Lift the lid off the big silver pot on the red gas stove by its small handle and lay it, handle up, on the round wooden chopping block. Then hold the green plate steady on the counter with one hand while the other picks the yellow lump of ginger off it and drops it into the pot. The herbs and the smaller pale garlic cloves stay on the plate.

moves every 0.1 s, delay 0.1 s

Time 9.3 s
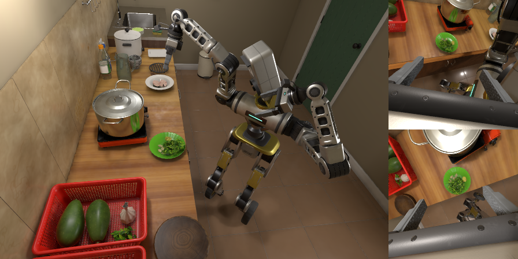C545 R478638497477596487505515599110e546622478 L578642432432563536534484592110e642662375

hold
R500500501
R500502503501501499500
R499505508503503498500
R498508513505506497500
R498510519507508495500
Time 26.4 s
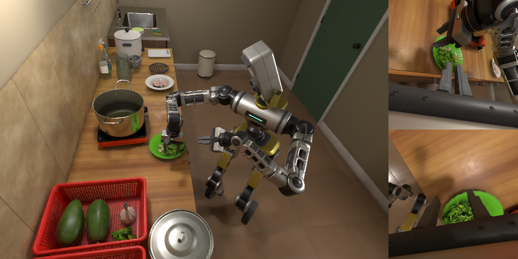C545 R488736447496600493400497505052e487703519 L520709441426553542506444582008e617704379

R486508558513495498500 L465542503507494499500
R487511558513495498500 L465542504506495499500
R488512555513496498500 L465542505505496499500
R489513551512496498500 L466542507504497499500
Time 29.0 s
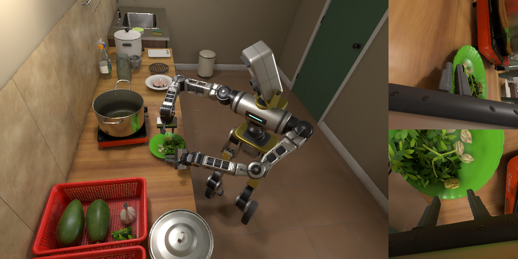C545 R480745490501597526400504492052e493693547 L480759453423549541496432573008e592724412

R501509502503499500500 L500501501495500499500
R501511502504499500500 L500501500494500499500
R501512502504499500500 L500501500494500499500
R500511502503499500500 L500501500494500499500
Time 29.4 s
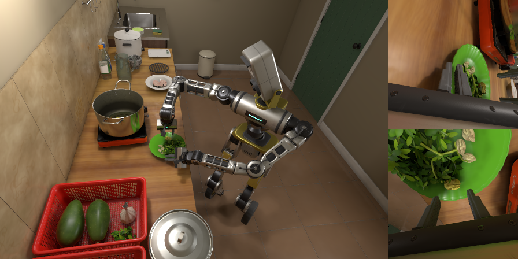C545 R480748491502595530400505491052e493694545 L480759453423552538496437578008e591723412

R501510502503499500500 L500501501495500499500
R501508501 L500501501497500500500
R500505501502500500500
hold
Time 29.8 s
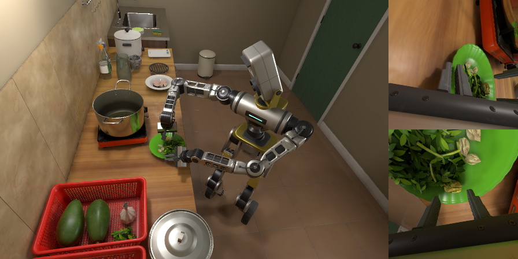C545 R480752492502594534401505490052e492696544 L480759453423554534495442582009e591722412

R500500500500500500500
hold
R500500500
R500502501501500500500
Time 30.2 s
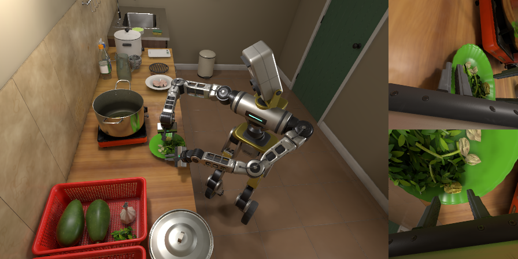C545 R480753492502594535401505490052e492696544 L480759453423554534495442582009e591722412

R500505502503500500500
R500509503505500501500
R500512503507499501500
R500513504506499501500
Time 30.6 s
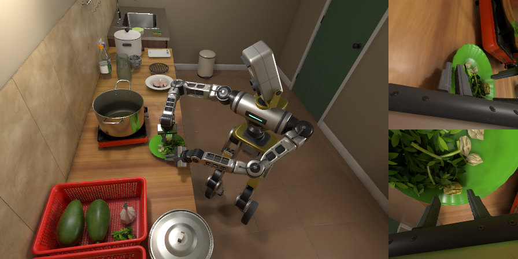C545 R480755493501592540401505491052e492698543 L480759453423554534495442582009e591722412

R500512504505500501500
R500510505
R500509504
R499508504
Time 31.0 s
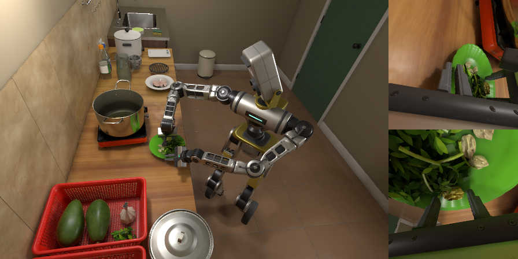C545 R480760495500589545401505491052e492701540 L480759453423554534495442582009e591722412

R499507503
R500504502
hold
hold
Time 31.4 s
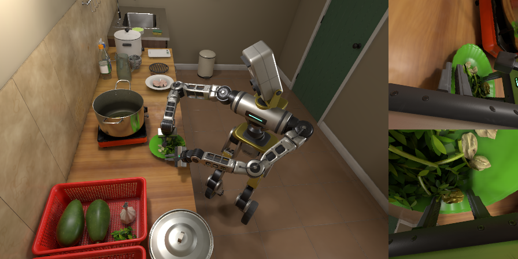C545 R480762496500589545401505491052e492701541 L480759453423554534496442582009e591722412

R500501501501500499497
hold
R501501501500500500497
R501501501500500500500
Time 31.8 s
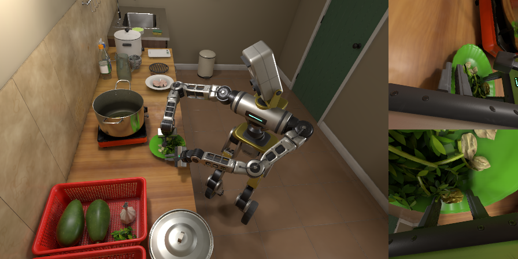C545 R480762496500589546401505491047e492701541 L480759453423554534496442582009e591722412

R500501500500500499497
R500501500
R500501500500500500497
hold
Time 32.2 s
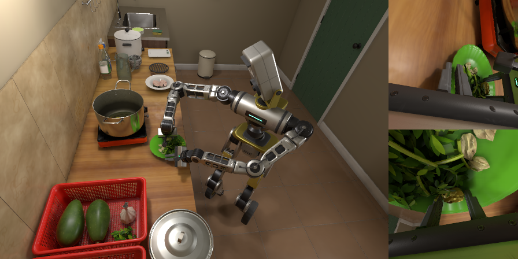C545 R480762496500589545401505491043e492701541 L480759454423554534496442582009e591722412

hold
hold
R500500500
R500498501
R500496502
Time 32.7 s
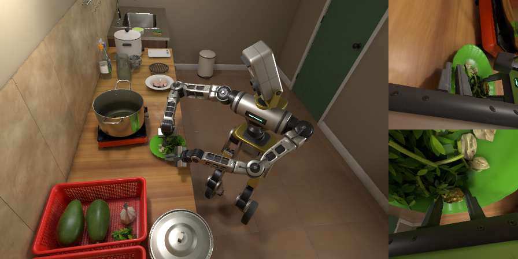C545 R480762496500589546401505491042e492701541 L480759454423554534496442582009e591722412

R500493503
R500491504
R499489503
R499486502
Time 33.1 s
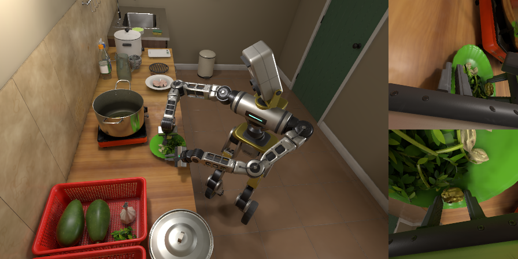C545 R481759498500589546401505491042e492699542 L480759453423554534496442582009e591722412

R500480500
R500476500
R500480500
R500486500
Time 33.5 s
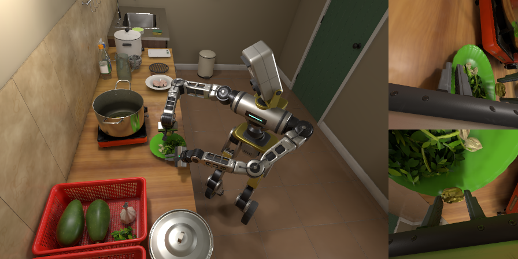C545 R480750498500589545401505491042e492697544 L480759453423554534495442582009e591722412

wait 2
R500500500
hold
R500499500
R498496500498502501500
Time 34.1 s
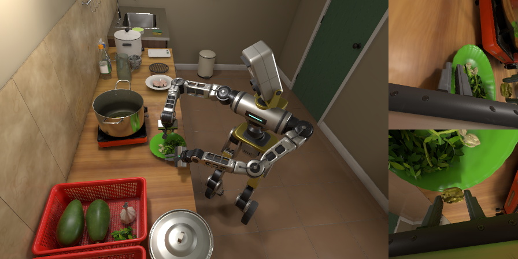C545 R481748498500589546401505491042e492696544 L480759453423554534495442582009e591722412

R496491499496504502500
R493482498493509504500
R491474498490513506500
R488467498487516508500
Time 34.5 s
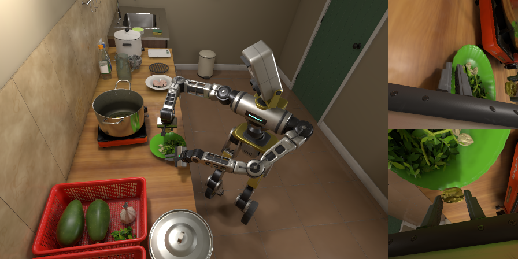C545 R479744497500591541400501497042e493694546 L480759453423554534495442582009e591722412

R487464498486517509500
R486463497486518509500
R485463497486518509500
R485463498485518509500
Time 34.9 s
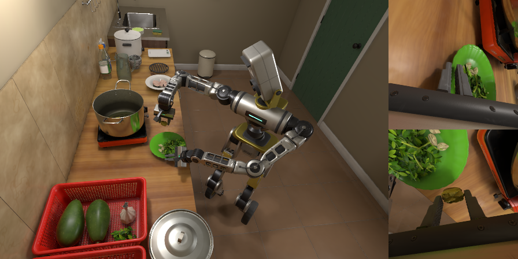C545 R474729497495597523403490522042e496687552 L480759453423554534495442582009e591722412

R485462498485517509500
R485462498486517508500
R485462497486518508500
R484462498486518509500
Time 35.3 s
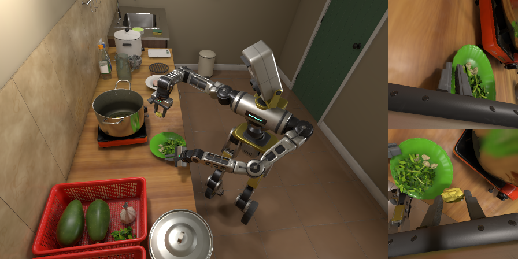C545 R467713496485599504414485549042e499683557 L480759453423554534495442582009e591722412

R481462499485518509500
R475465499485518509500
R466469500486517509500
R456476502487516509500
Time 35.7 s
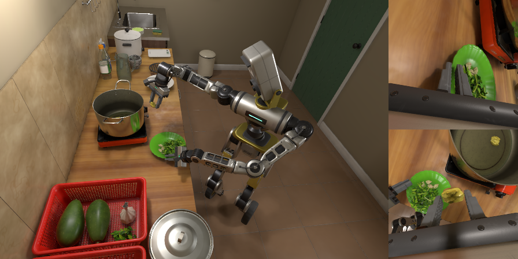C545 R459697496471595489433488573042e500682558 L480759453423554534495442582009e591722412

R448482503488515508500
R444491504490513507500
R444499504492511506500
R450511504493508505500
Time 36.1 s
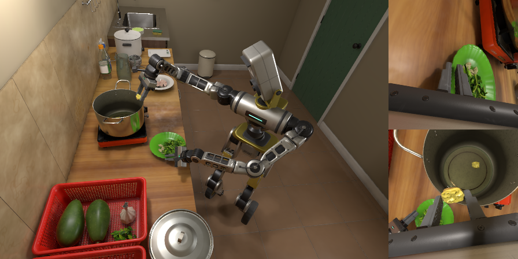C545 R438689497457588481452495587042e497684553 L480759453423554534495442582009e591722412

R457522504495506504500
R468533503497504503500
R478540501499502502500
R485542501
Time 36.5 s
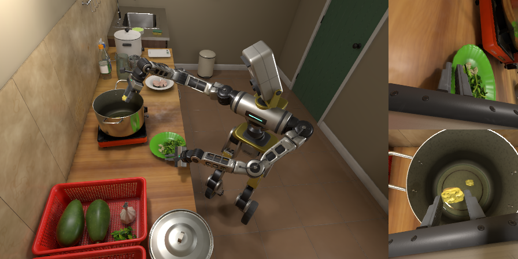C545 R420697500450584479461500592042e496686552 L480759453423554534495442582009e591722412

R488540501
R492531501
R495520500
R498509500
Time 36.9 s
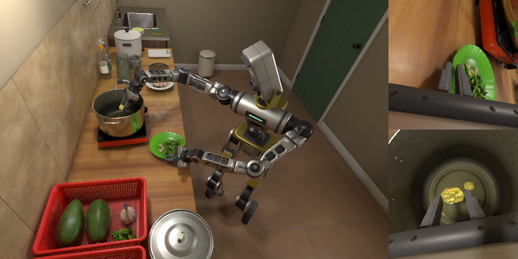C545 R415712500450584479461500592042e498685555 L480759453423554534495442582009e591722412

hold
hold
hold
R500501500500500500528
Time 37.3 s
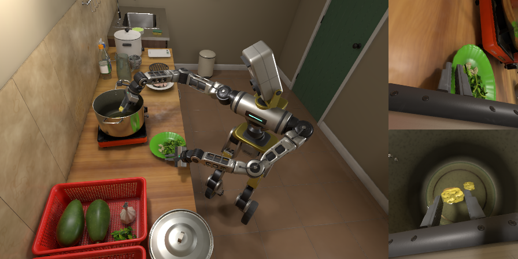C545 R414715500450584479461500592042e498685555 L480759453423554534495442582009e591722412

hold
hold
hold
hold
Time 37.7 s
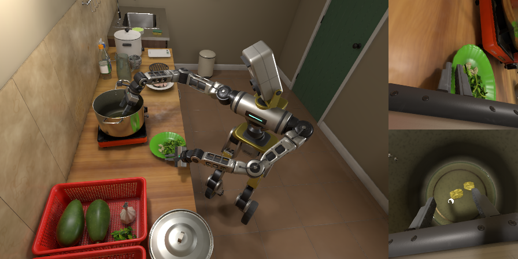C545 R414715500449584479461500592070e498685555 L480759453423554534495442582009e591722412

hold
R500497500
R501492500
R502482501 L500501500499500499503
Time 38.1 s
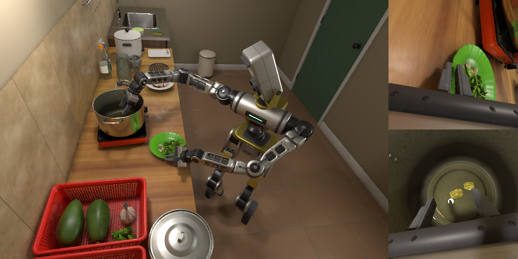C545 R415714500450584479461500592070e498685555 L480759453423554534495442582009e591722412

R503470501
R505460501 L500500500500500500500
R508454502e493502487 L500500500
R516455503500500500540e495498491 L500499499501500500500
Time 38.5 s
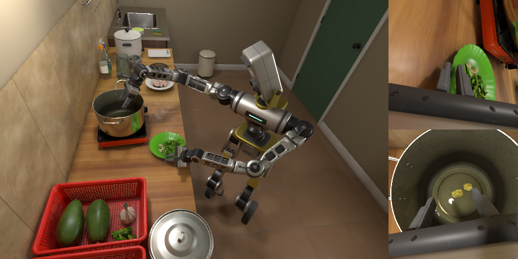C545 R416700501449584479461500592070e496686553 L480759453424555534495443582012e591722412

R528460503e501495500 L500496496503500500500
R536470503 L501493493505500501500
R538480503 L501491491505500501500
R532489503 L505489491504500500500
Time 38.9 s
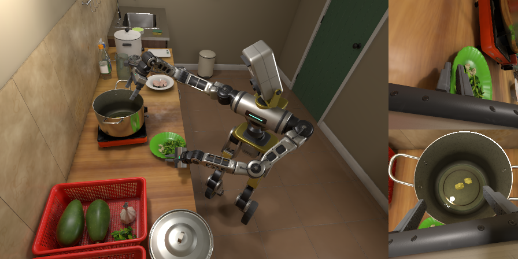C545 R429685502449583479461499592110e496684552 L481757451423553537495439579012e591721411

R522494502e507497511 L511486491503500500500
R513498500e503500505 L518480489502500500540
Re500501501 L525473487501500500540
R501500500 L528466487500500500540
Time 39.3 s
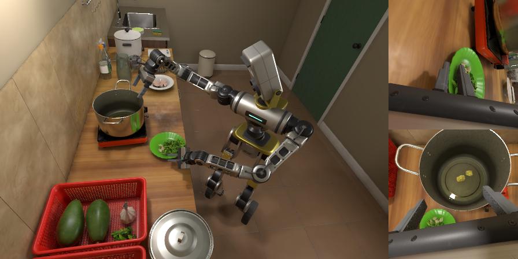C545 R437682502449584479461499592110e500682557 L486750447423551538495436576032e596721404

L528463488500500500540
L522468490500500500540
L515477493500500500524
L508488497
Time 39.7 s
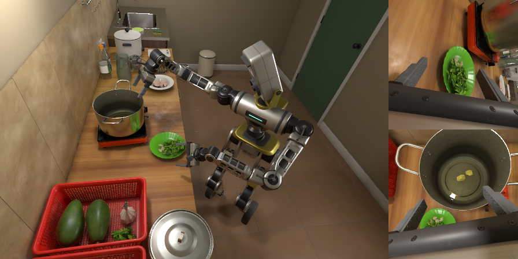C545 R437682502449584479461500592110e500682557 L496736441423551538495436577109e604717393

L503495499
hold
hold
hold
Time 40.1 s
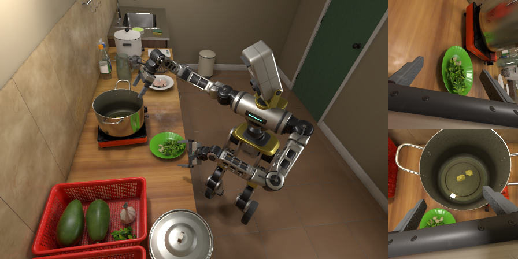C545 R437682502449584479461500592110e500682557 L498734441423551538495436577110e606716391

hold
hold
hold
hold
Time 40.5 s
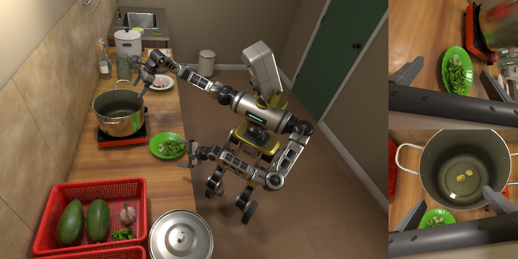C545 R437682502449584479461500592110e500682557 L498734441423551538495436577110e605716391

hold
hold
hold
hold
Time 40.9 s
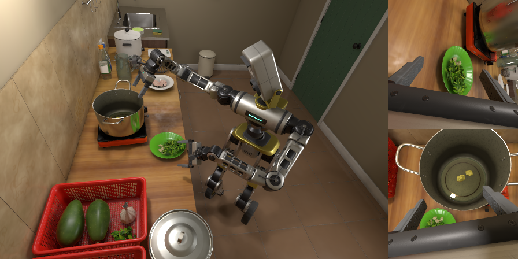C545 R437682502449584479461500592110e500682557 L498734441423551538495436577110e605716391

done
